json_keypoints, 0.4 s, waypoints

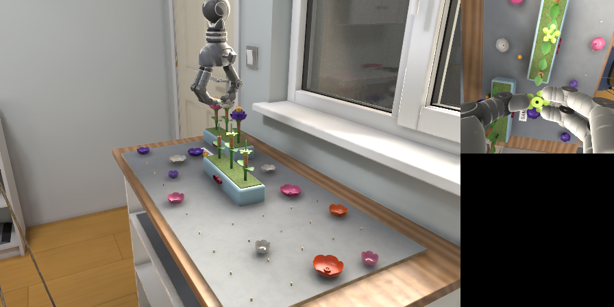R 733 18 231, 1 1 -100, -100 -8 -1, 16, tips 0 -22 158, 15 16 160, -15 16 160. Base. Camera 261 -943 469, 44 83 -35, 88 -47 0
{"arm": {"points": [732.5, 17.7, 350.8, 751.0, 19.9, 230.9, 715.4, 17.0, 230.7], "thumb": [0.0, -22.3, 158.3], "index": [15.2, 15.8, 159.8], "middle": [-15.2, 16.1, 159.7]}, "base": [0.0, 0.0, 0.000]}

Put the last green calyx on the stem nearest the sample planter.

{"arm": {"points": [730.8, -2.6, 311.9, 740.9, 0.5, 191.9, 720.5, -4.5, 191.9], "thumb": [0.0, -19.8, 157.1], "index": [15.2, 13.4, 158.8], "middle": [-15.2, 14.5, 159.0]}, "base": [0.0, -0.1, 0.000]}
